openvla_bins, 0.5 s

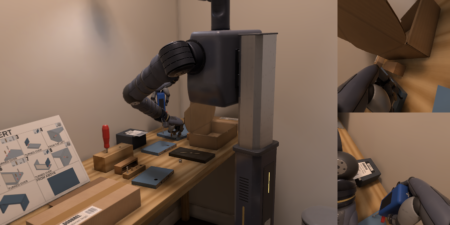R -43 -48 1824, 2 98 20, -99 0 11, 35, tips 7 21 123, 23 69 125, 6 72 125, -10 43 56, -22 41 51. L 50 125 1808, 10 80 60, -92 31 -25, 0, tips 21 -44 80, 17 -50 125, 6 -44 74, -10 -41 66, -22 -39 60. Base. Camera 569, -4 -97 -23

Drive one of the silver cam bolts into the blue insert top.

129 128 128 128 128 128 54 128 128 128 128 128 128 128 128 128 128 128 128 128 128 128 128 128 128 128 128 128 0 128 128 128 130 136 125 128 128 128 128 128 128 128 128 128 128 128 128
